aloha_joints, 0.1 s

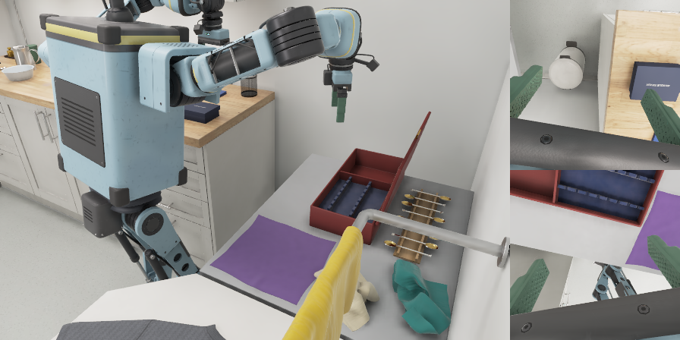R joints 0 115 5 106 113 -78 -111, 363 -494 333, 1 -1 -100, -80 -61 0, 110. L joints 127 15 -96 101 -64 86 -96, 364 4 386, 0 0 -100, 0 100 0, 110. Torso joints 510. Base. Camera -577 -1004 750, 65 57 -50, 65 -76 -2
[2.212, 0.254, -1.681, 1.759, -1.113, 1.503, -1.677, 1.00, 0.004, 2.015, 0.079, 1.845, 1.965, -1.367, -1.932, 1.00, 0.510, 0.000, 0.000, 0.000]

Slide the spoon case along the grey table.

[2.213, 0.255, -1.681, 1.760, -1.113, 1.503, -1.677, 1.00, 0.006, 2.014, 0.078, 1.846, 1.965, -1.368, -1.932, 1.00, 0.510, 0.008, -0.005, 0.017]
